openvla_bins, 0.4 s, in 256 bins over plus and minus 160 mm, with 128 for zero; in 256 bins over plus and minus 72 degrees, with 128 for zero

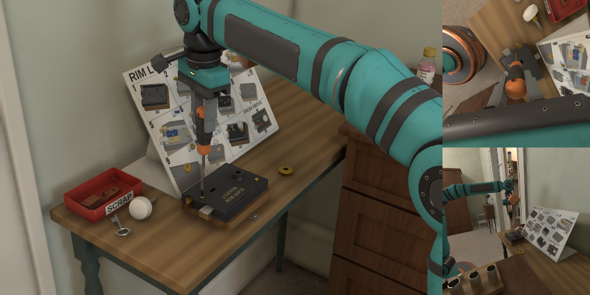R -34 -50 1085, -1 87 50, -57 -41 71, 31. Base. Camera 725, 1 -87 -50

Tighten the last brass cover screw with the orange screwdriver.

125 130 132 128 59 88 1 128 128 128
